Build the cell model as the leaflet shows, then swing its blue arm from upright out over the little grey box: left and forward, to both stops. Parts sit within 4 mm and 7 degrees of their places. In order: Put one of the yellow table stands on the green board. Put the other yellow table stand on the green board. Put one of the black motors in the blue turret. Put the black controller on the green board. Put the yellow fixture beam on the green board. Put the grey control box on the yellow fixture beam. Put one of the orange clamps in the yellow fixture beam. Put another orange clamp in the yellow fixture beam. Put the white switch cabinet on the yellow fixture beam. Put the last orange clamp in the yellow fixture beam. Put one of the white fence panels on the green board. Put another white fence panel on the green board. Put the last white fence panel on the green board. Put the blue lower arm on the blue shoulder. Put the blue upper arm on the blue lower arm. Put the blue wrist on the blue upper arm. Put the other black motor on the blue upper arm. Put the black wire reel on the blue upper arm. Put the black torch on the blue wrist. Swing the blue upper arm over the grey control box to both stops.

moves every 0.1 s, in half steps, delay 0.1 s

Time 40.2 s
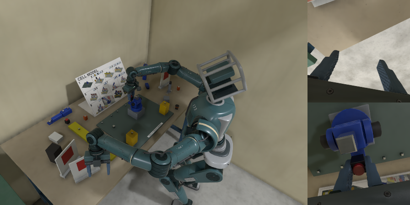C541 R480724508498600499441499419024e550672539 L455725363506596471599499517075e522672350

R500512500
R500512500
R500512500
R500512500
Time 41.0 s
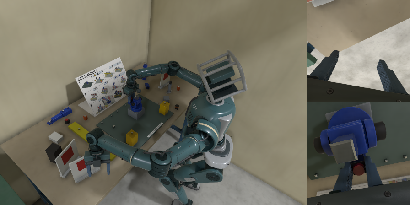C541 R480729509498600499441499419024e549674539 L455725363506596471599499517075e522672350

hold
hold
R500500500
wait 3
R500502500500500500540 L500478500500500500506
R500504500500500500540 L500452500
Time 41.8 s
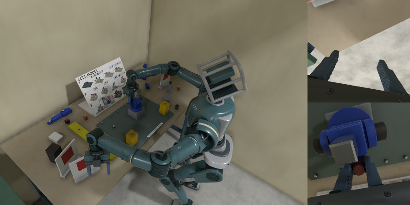C541 R480730509498600500441499419024e550675539 L455725363506596471599499517075e522672350

R500502500500500500540 L500424502
R500496500500500500532 L500410502498500500500
R500480500 L500414500
R500460500 L500432500
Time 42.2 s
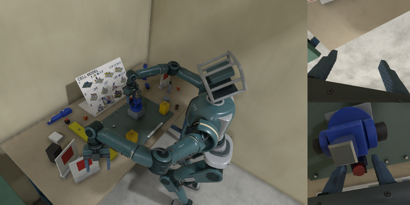C541 R480730509498600500441499419049e549675539 L455714364506596471599499517081e522668352

R502442508500502500500 L500462500
R508438520500506500500
R515456550500512500500
R524482575500518500500
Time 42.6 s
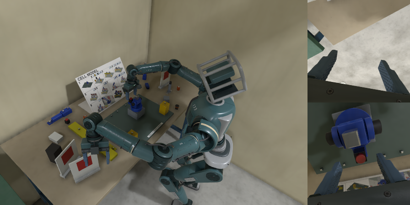C541 R480719510498600500440499420068e551670539 L455702364506595471599499517081e521664354

R530508593500524498500
R532524597500526498500
R532536597500528498500
R532540595500528498500
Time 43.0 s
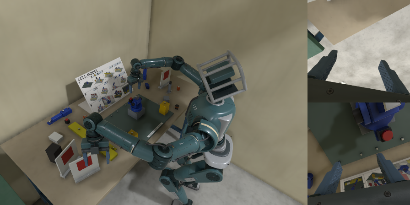C541 R485718526499600500430499429068e558670552 L455702364506595470599499517081e521664354

R532540593500526500500e541512551
R530538589500522500500
R524532575500516500500
R519528558500510498500
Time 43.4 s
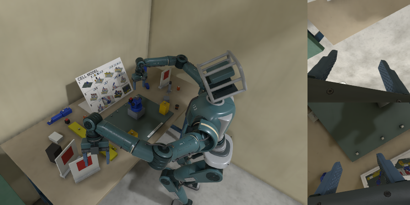C541 R492727548499600499416499445068e567673563 L455702364506595470599499517081e521664354

R511516532
R504504510502502500500
hold
hold
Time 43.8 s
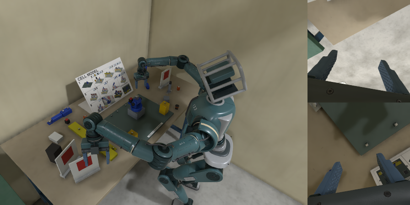C541 R495731556499600500414499449068e570675566 L455702364506595470599499517081e521664354

hold
B500502498
B501506494
B502511488
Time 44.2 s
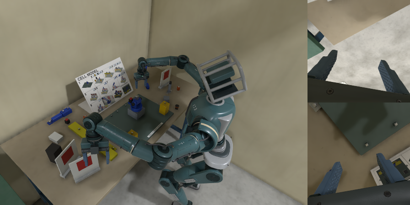C541 R495731556499600500414499450068e570675566 L455702364506595470599500517081e521664354

B502515484
B503520479
B504523475
B505527472
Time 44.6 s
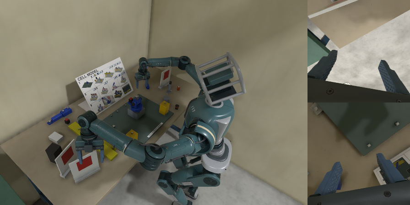C541 R497731555499600500411499454068e572675562 L447702366504595470599500512081e514664353

B505530469
B505533465
B506535462
B506536461
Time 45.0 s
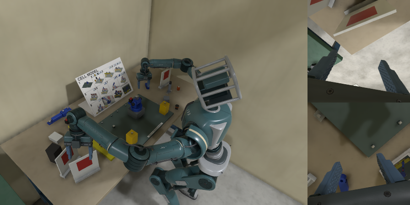C541 R500731554499600500407499463068e576675555 L432702371501595470600499502081e499664351

B507538460
B507539459
B507539458
B506538459
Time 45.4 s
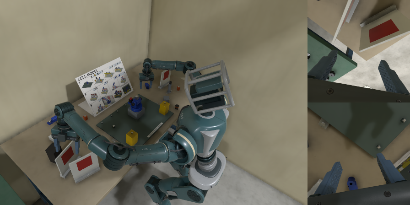C541 R504731553499600500403499474068e579675544 L415702378498595470600499490081e479664351

B506538459
B506537461
B506535463
B506532466
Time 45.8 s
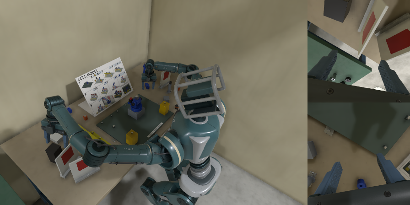C541 R509731551499600501401499486068e582675533 L400702388494595470598499479081e460664354

B506529468
B505526471
B503523475
B502519480
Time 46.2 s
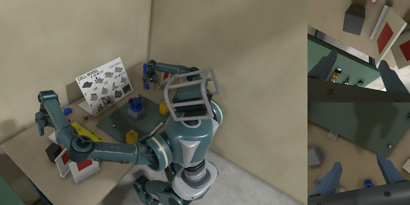C541 R512731549499600501400499495068e583675525 L388702397491595471595499470081e444664358

B502515485
B502511489
B501506493
hold
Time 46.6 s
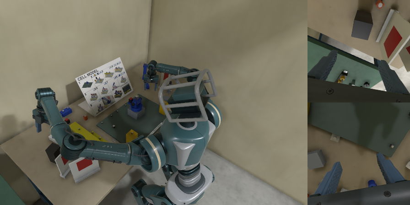C541 R513731548499600501400499499068e584675520 L383702401490595471594499466081e436664360

hold
hold
hold
L500516498
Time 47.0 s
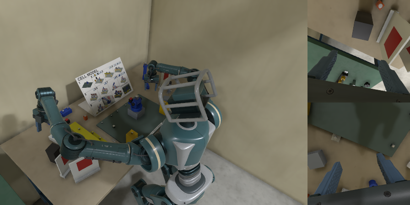C541 R514731548499600501400499500068e584675520 L384702402490595472594499466081e436664360

L500534496
L498556494
L498570494500498500500
L498572494
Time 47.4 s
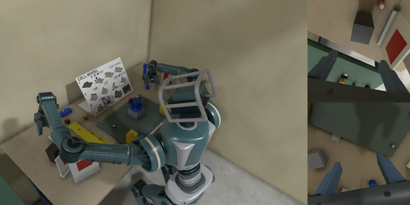C541 R513731548499600501400499500068e584675520 L383710401490595471594499466081e435667358

L498564494
L500550494
L500534496
L500518498
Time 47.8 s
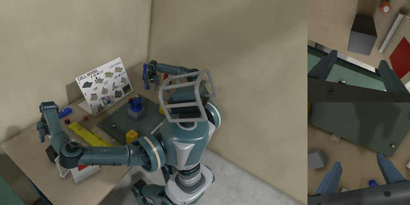C541 R513731548499600501400499500068e584675520 L383723399490595471594499466081e434672356

hold
hold
hold
L500526500
L500552500502500500500
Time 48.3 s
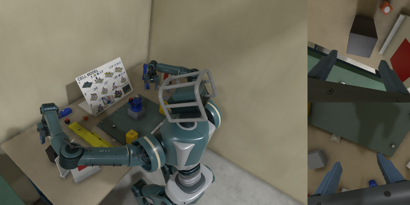C541 R513731548499600501400499500068e584675520 L383724399490595471594500466081e434673355

L500568500
L500566500
L502554500
L500536500
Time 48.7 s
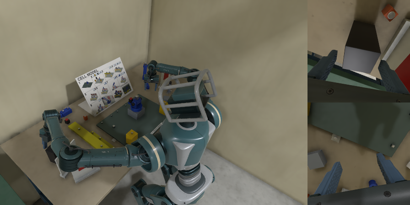C541 R513731548499600501400499500068e584675520 L383735399490595472594500466081e433677355

L500518500
hold
hold
hold
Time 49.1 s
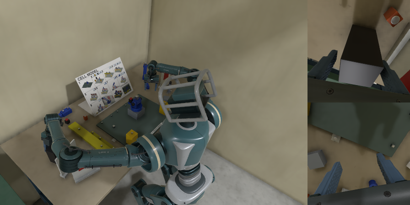C541 R513731548499600501400499500068e584675520 L383742399490595472594500466081e433679355

L500500500500500500469
hold
hold
hold
hold
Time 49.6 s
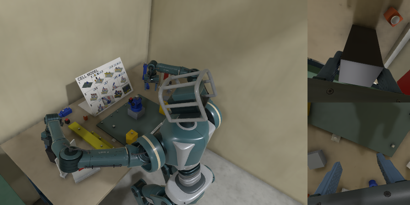C541 R513731548499600501400499500068e584675520 L383742399490595472594500466062e433679355

hold
L500488502
L502466502
L508442518
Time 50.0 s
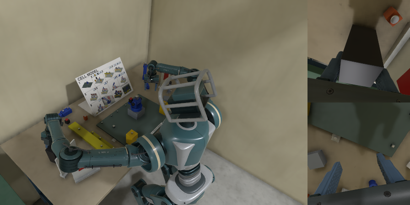C541 R513731548499600501400499500068e584675520 L383740399490595472594500466055e433679355

L521428541500504500500
L534432567500506500500
L544448583500508500500
L550468593500508500500
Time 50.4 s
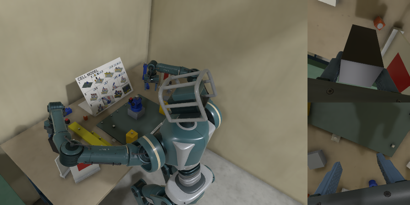C541 R513731548499600501400499500068e584675520 L388727409489596473593500464055e433674359

L552480597500508500500
L556486597500510500500
L562488595500510500500
L572490590500510500500
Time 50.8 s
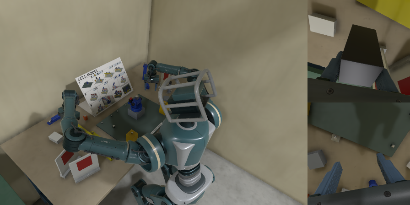C541 R513731548499600501400499500068e584675520 L399723430487595473590500457055e433669372

L578490582500512500500e511482560
L584494574500512498500e515480554
L588494566500510500500e515482550
L595496558500510500500e515484546
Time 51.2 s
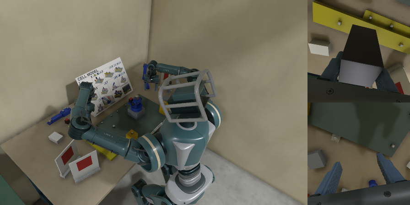C541 R513731548499600501400499500068e584675520 L416721447486595474587499450055e435666385

L601498552500510500500e517486544
L603500546500508498500e519488544
L605502544500508498500e521488548
L597512540500508500500
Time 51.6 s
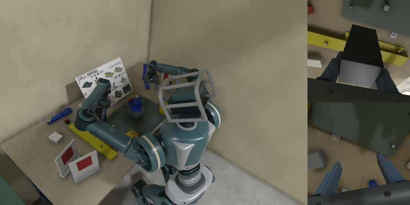C541 R513731548499600501400499500068e584675520 L437721458484595475583499445055e438663395

L585526534500506500500
L559536523
L528540511502502498500
L508532504
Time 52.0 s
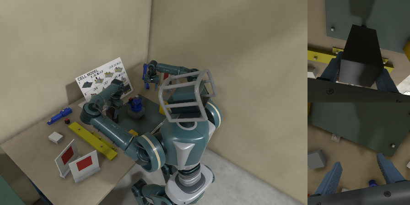C541 R513731548499600501400499500068e584675520 L453727464483595475581499442055e442663405

L500514500
L500502500
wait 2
L500500500
L500506500500500502500
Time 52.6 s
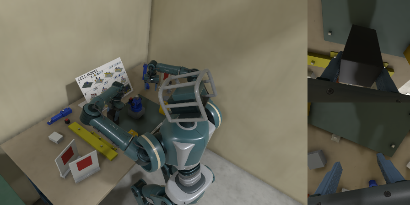C541 R513731548499600501400499500068e584675520 L453730464483596476581499441055e442665406

L502510500
L502512498
L500510498
L500510500
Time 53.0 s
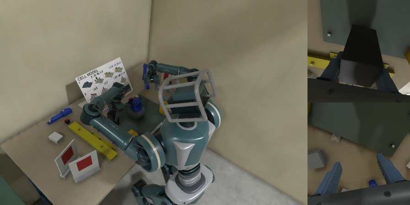C541 R513731548499600501400499500068e584675520 L454732464483596476581500441055e442666406

L500508502
L500508500
L500508500
L502510500
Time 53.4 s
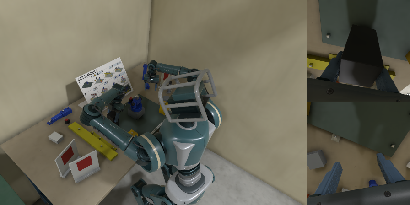C541 R513731548499600501400499500068e584675520 L453734464482596476581500441055e441667406

L500510500
L500508500
L500508500
L500508500
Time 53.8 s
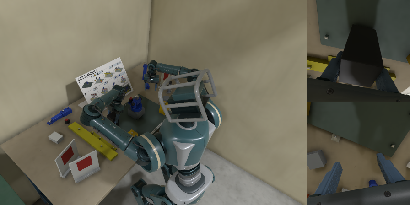C541 R513731548499600501400499500068e584675520 L453737464483596476581500441055e441668407

L500508500
L500510500
L500508500
L500504500
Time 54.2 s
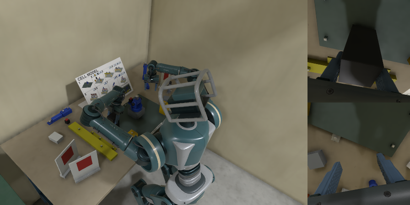C541 R513731548499600501400499500068e584675520 L453739464483596476581500441055e441669407

L500498500
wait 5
L500500500500500500527
hold
hold
